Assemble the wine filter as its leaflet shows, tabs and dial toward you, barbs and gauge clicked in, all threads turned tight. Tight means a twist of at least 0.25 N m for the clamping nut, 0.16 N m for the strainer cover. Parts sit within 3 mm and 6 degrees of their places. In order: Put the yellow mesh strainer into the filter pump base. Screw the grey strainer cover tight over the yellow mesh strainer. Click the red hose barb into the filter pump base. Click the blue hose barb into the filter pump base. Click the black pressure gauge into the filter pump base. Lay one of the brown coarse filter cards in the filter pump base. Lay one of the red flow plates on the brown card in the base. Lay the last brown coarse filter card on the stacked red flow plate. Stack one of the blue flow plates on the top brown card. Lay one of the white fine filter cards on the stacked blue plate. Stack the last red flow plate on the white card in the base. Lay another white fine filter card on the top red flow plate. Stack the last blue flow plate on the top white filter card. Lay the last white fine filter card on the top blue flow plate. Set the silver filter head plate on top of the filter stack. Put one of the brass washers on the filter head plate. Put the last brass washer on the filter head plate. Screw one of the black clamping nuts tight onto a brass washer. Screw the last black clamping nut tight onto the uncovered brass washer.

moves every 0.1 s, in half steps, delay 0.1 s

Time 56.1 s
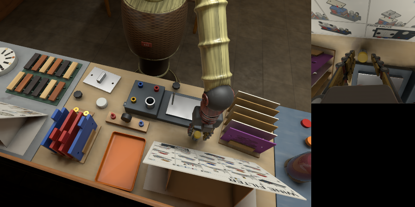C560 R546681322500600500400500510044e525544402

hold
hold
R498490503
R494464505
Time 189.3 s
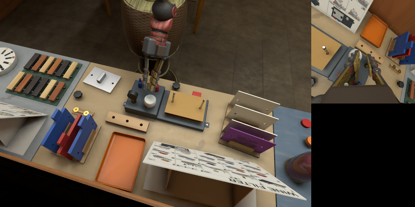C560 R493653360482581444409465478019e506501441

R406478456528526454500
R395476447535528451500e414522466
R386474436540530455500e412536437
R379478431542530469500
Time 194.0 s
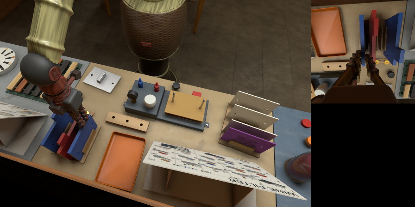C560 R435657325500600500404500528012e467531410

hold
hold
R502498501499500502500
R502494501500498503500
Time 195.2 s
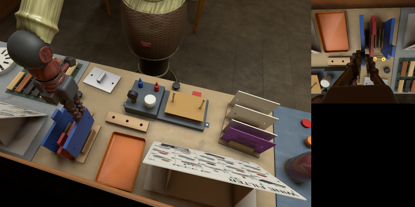C560 R435643326501600497403501523011e469522416

R522488531475470494500
R530488531473470496500
R538490529472472502500
R544494529471476509500
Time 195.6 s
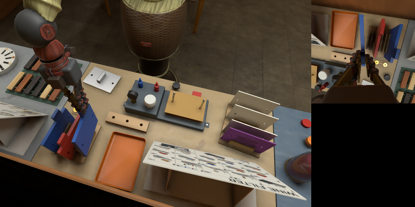C560 R440640331507598481400508503011e470513426

R548496529471478516500
R552498530474480523500
R557500531476482527500
R560500530479484529500
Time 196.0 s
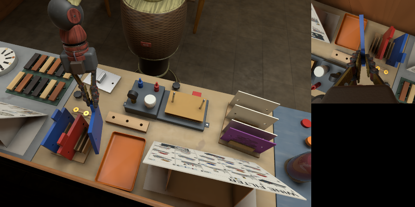C560 R449640337502592462401496486011e477505436

R564502534481484530500
R572504534481484530500
R582508536481486533500
R591510535481486533500
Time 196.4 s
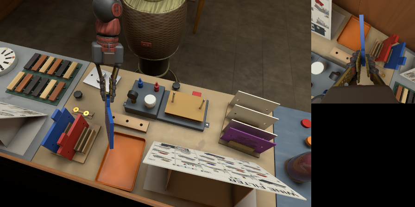C560 R463642343487585448407472477011e487501443

R598512538482486532500
R603510539481484530500
R599510544479482529500
R595510543479482529500
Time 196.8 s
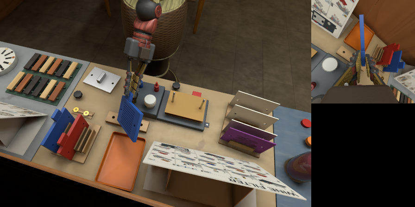C560 R482644350474572436418448474011e500500442

R590510539479480529500
R585508539479480529500
R580508540478480528500
R574506541478482528500
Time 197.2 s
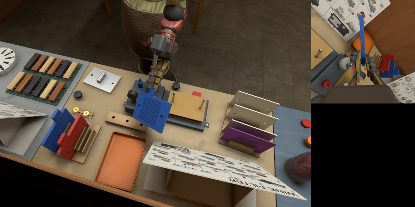C560 R502647358470556423435428473011e516507438

R570506540476482530500
R565506539476482530500
R560506540478482531500
R555504539480484532500
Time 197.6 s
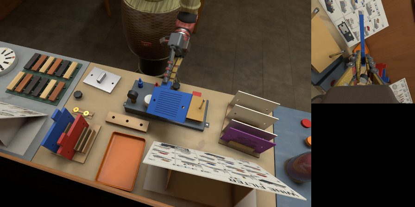C560 R517649366471536411455413479011e533519434

R553502540480488532500
R548502539478490534500
R545502537478490534500
R539504535481492533500
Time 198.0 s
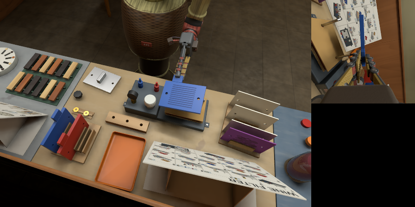C560 R528650373473517405478403489011e551534434

R528512530486496527500
R519522521489498519500
R509530511493500510500
R504532505497500505500
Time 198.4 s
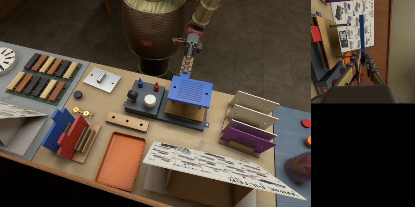C560 R535653379475502403498400499011e563548435

R500520503
hold
hold
hold
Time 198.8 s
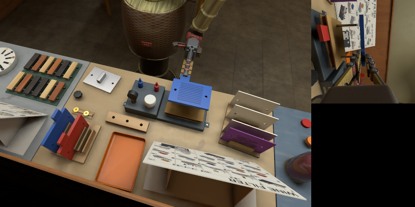C560 R535658379475500403500400500011e565555434

hold
hold
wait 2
R496496502
hold
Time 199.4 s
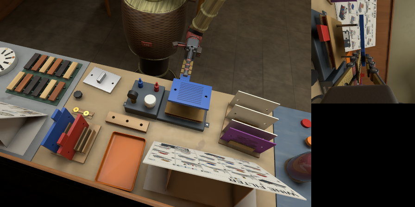C560 R535658379475501403500400499011e565554434

hold
hold
R499498502
R499502502
R499506502497500498500
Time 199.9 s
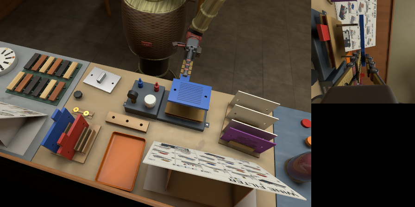C560 R535658379475501403500400499011e565555434

R500506503
R500506503
R499504502
R498504503
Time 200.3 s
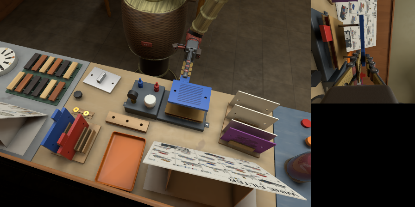C560 R535660379475500403499400500011e566557434

R498506503
R498508503
R499508502
R499508502
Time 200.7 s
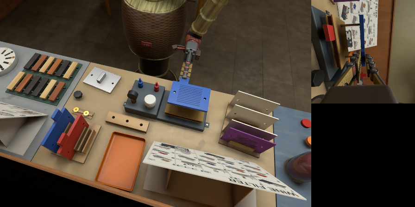C560 R535662379475500403499400500011e566559433

R500508503500500500500
R499508504
R499508502
hold
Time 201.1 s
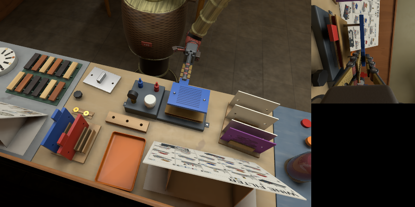C560 R535665379475500403499400500011e567562433

hold
hold
hold
R499526504
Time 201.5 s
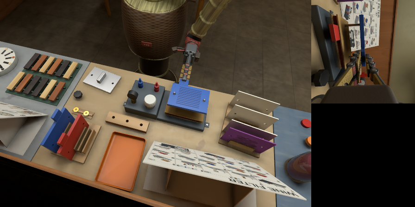C560 R535666379475501403500400499011e567562433

R499552504500500500500
R500562503
R499546502
R498524503501500498500
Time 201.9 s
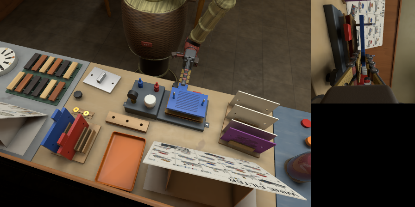C560 R535676379475501403500400499011e568571432

R498506503
hold
hold
R499496502500500500510
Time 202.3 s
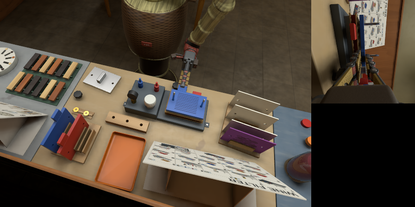C560 R535678379475502403499400498011e569574431

R499496502500500500508
hold
hold
hold
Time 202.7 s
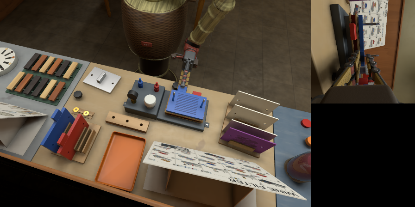C560 R535678379475502403499400498020e569574431

hold
R502496511
R506496529
R512492545504500498500
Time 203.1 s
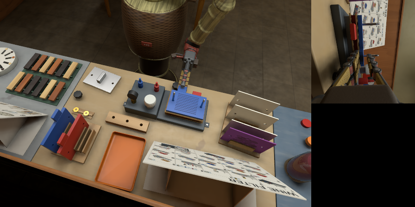C560 R535678380475502403499400498021e569574432

R516486550513500495500
R525476540529500491500
R540464523545500485500
R559454500557498479500
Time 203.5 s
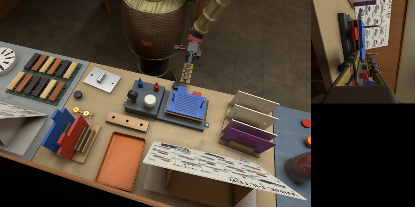C560 R540675389476516404495401485019e575566441

R579446478561492470500
R595444460558486463500
R603444445555482458500
R606446438553482457500
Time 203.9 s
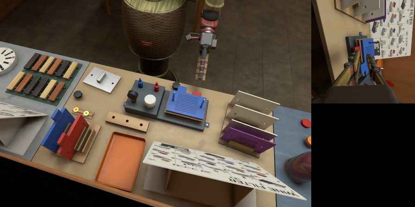C560 R557666384489556418478418447019e560526447

R604446434554482455500
R595450440551482460500
R576456451546486469500
R565466460543490477500
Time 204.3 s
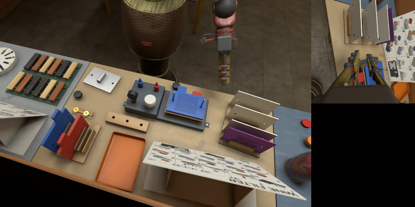C560 R577657371516580443467450420019e539507448

R564468462546492481500
R565470463551494487500
R571468459555494495500
R576474458552500510500
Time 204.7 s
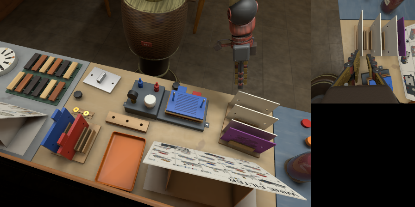C560 R590652364527592472467482407019e536505441

R579474458545504527500
R570482467531508536500
R555490475513508536500
R534508487503508527500
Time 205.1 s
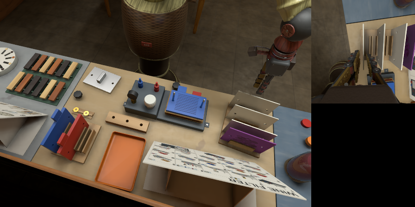C560 R605649355508600499464502407019e547516429

R516524494501504513500
R501526498
hold
R499500502500500497500
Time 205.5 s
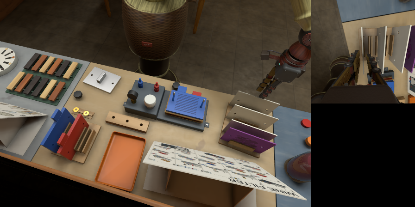C560 R608653354499600500462500408019e555525425

hold
hold
R499496502
hold
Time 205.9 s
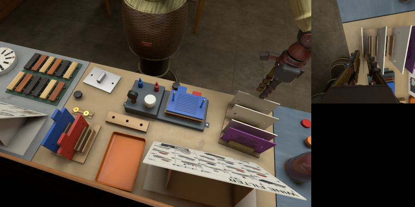C560 R609653354500600500462500408019e555525425

hold
hold
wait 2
R498494503
hold
